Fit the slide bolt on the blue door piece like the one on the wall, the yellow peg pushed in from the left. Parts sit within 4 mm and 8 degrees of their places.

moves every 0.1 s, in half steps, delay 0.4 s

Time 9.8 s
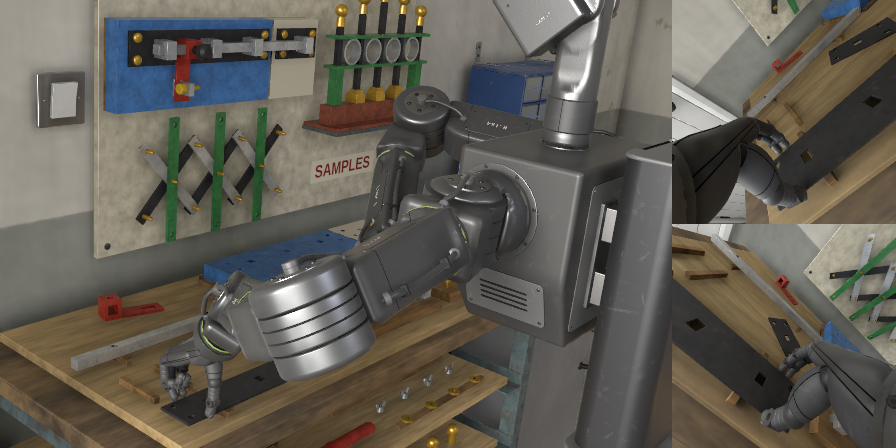C518 R503654563499600500424499564051t513507605i520571605m505571605r491534556l482533550e540570608 L462654515499600501576501435051t513493604i520429605m505429605r492467555l482467550e500583432

Rr500500498 Lt500492500i500503500m500503500
Rl501500498 Lt501489500r500499499l500500499
Rt501508499i500496500m500496499 Lr500499498l500500498
Rt501509499i500495500m500494499r500501499 L503502501t501491500m500503499
Rt501510499i500495500m500493499r500501498l500500499 Li500503500r500500498
Rt501511499i500495500
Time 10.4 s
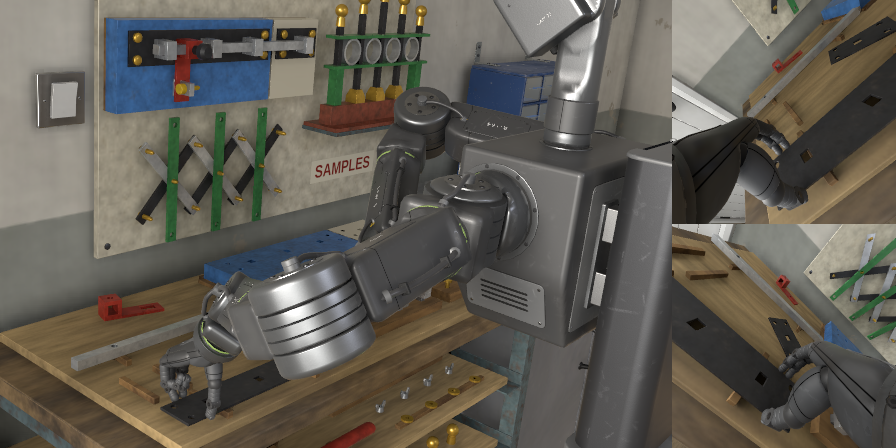C518 R503654562499600500424499564049t512509605i520570605m505571605r492534555l482533550e540570608 L462654515499600501576502435051t512494604i520430605m505430605r492467555l482467550e499583432

Rt501512498i500495499m500492499l500501499
Rt501514498i500494499r500500499l500501499
hold
Rt501516497i499493499m500491498r500500499l500500499
Rt501518497i499492499m500490498
hold
Rt501520496i499491499m500489498r500501499l501500499 L502502499
Rt502521496
R502502499t502523495i499490498m500488497
hold
R503500501t502525494i499489498m500487497r500500499l500501499 L503500501
hold
Rt502527493i499488498m500486497r500500499
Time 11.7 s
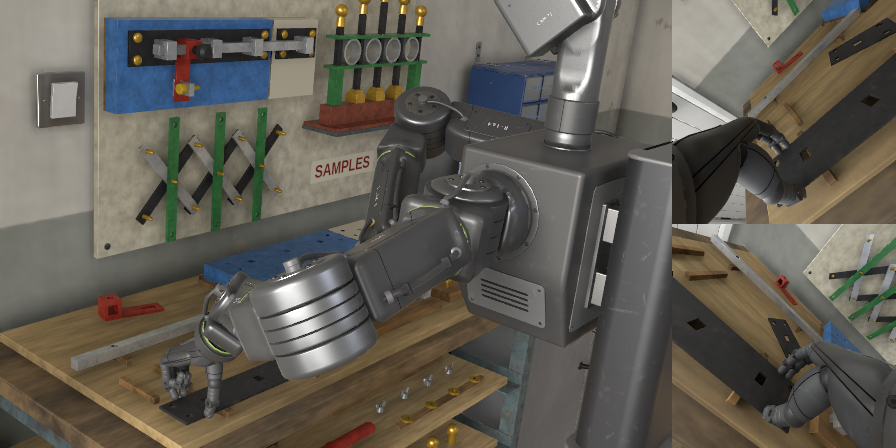C518 R503654563499600500424499565043t513512605i520567605m505569605r492535550l482534545e540570608 L462654515498600501576502435048t512491605i520430605m505429605r492466553l482467548e500583431

Rt502529492i499487498m499485496r500500499l500500499 Lt501492499i500504500m500505500l500499499
Lt501491499m500506500
Rt503531491i499486498m500484496r500501499 L502500499t501490499i499504500r500500499
Lt500491499i499504500m500506499
Rt503533490i499484498m500483496 Lt501490499m500507499l500500499
R502500499 Lt501488498i500505499r500499499
Rt503534489i499484497m499482495r500500499l500500499 Lt501487498m500508498
Lt501486498i500506499
Lt501484497i499507499m500509498r500500499l501500499
R503498501 L503500501
Lt501482497i499508499m500510498r500500499
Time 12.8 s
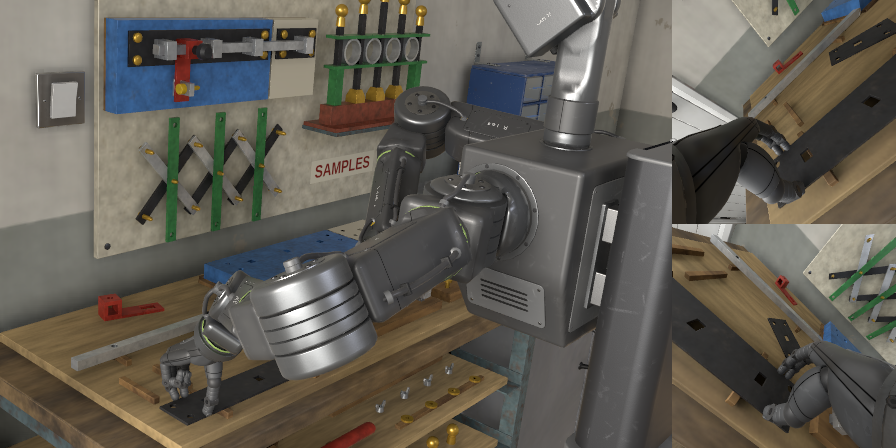C518 R503654562499600500424499565043t513512605i520567606m506569605r492536548l482535544e540570608 L462654515498600501576502435043t513487604i520432605m505430605r492465551l482466547e500583431

Lt501481496m500511498
L502498499t501479496i499509499l500499499
R502496499
R500490500 L501492502t502477495i499510499m500513497r500499499
R501482502 L499482503t502476494i499511499
R497462506 L495462507t502475494m499514497r500499499l500500499
R491436512e514454513 L491434512t502473493i499512498m499514496r500500499
R486416531e527444531 L487416530
R485408557e543442554 L485408557t502471492i499513498m500515496r500500499
R490422591e558430564 L488420592t503470491i499514497m500516495
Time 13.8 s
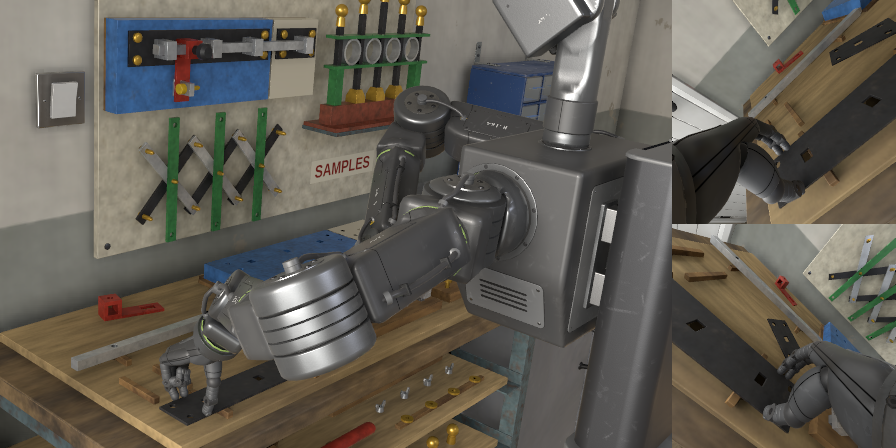C518 R502653563499600500424499565043t512512605i520567606m505569605r492536547l481535543e540569609 L462653515499600501576502435043t513487605i519433605m505431605r492465549l482465545e500583431

R497448622e568428567 L497446622
R503472641e576440572 L505472640t503468490i499515497m499517495r500499499l500499499
R508488650e582462578 L510488649
R512494653 L512494653
R512496653502500499500 L512496653
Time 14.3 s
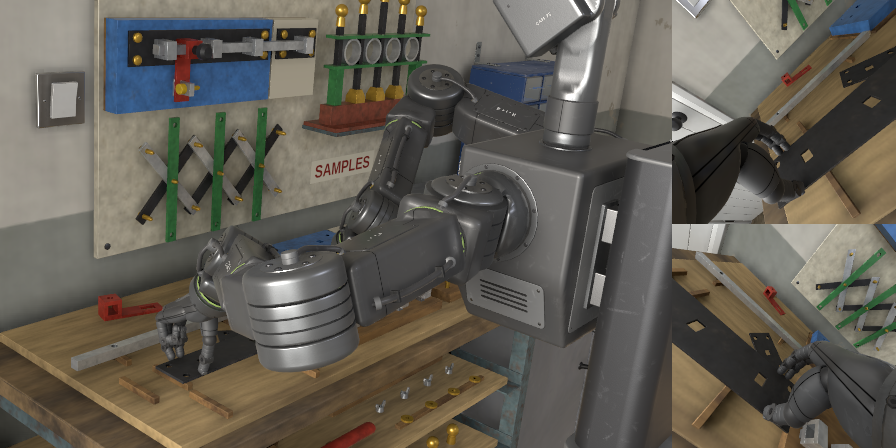C518 R500639570499600500424499565043t513512605i520567606m505569605r492536547l481535543e546560616 L459640522499600501576502435043t513487605i519433605m505431605r492464548l482466544e495582434

R513496654 L512496653e424480664
R512496653e592514572 L512496653e437482668
R513496654e594526571 L513496654e455486667
R512496653e595540568 L511496655e470490665
R513498654e591544558 L513496654e480496662
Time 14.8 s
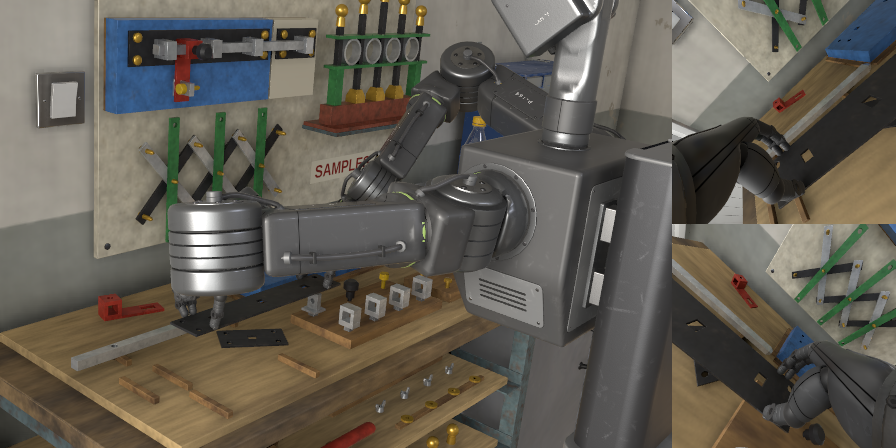C518 R500636597499600500424499564043t513513605i520567606m505569605r492536547l481535543e561552631 L460637550499600501576501435042t513487605i519433605m505431605r492464547l482465543e473577460

R513498654e583540547 L513498654e497500659
R513498654e576544539 L512496653e508504655
R512496653 L510496654e520506650
R512498653 L509496652e531510650
R512496653 L509496652
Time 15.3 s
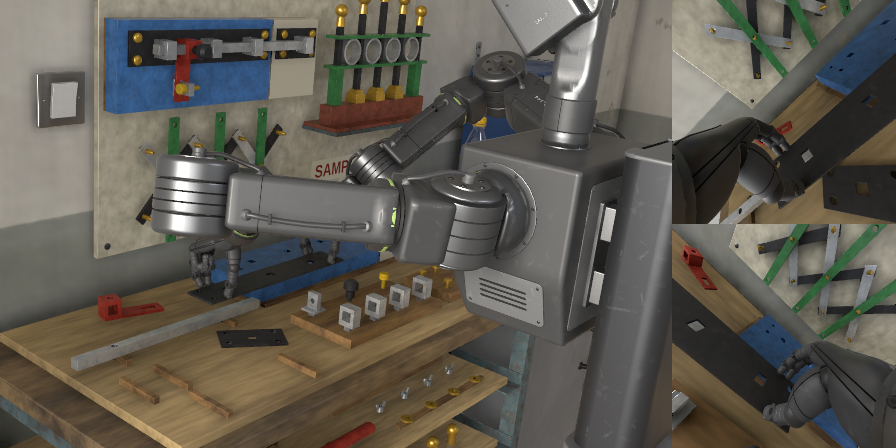C518 R502636627500600500424499565043t512513605i520567606m505569605r492536547l481535543e579557644 L461637579499600500576501435042t513487605i519433605m505431605r492464547l482465543e464574491

R511496651e526532513 L509496652
R511496651e518538511 L509496652
R511502646 L508504646
R510514637 L507516637
R508528611 L507530609
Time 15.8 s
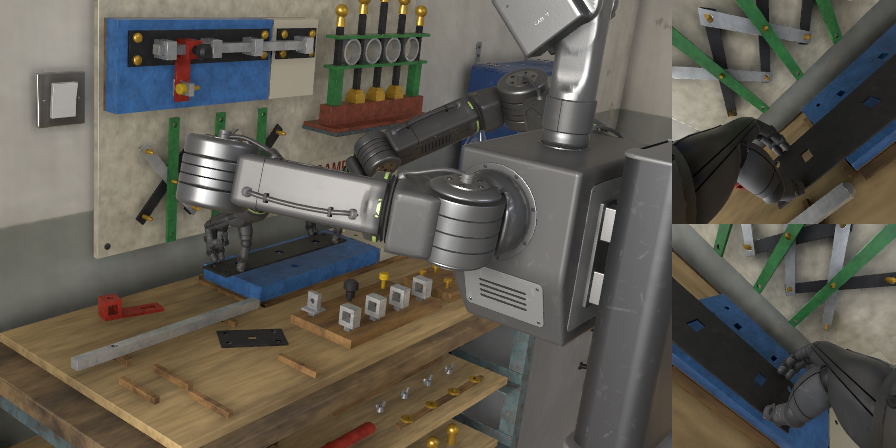C518 R503636657500600500424500565043t512513605i520567606m505569605r492536547l481535543e592563650 L463636609499600500576501435042t513487605i519433605m505431605r492464547l482465543e468575520

R504542571 L503542570
R501542534 L500542532
L498530508
hold
R501502495
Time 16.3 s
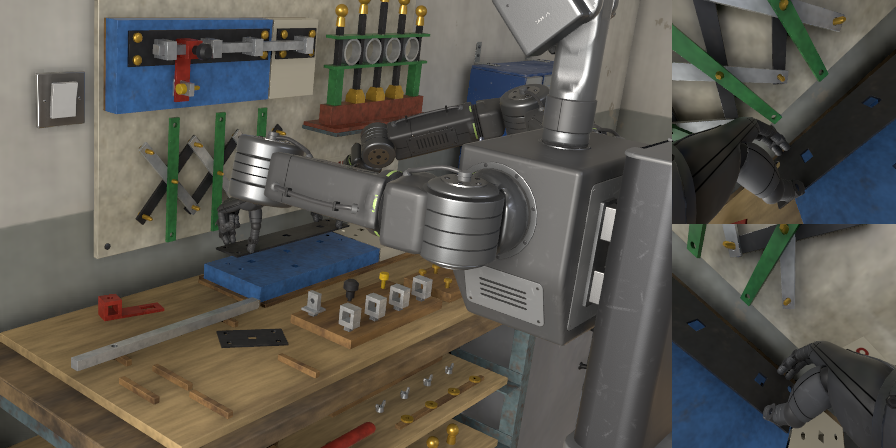C518 R505638685500600500424500565043t512513605i520567606m505569605r492536547l481535543e593570651 L465639637499600500576501435042t513487605i519433605m505431605r492464547l482465543e482580546

hold
hold
hold
hold
hold
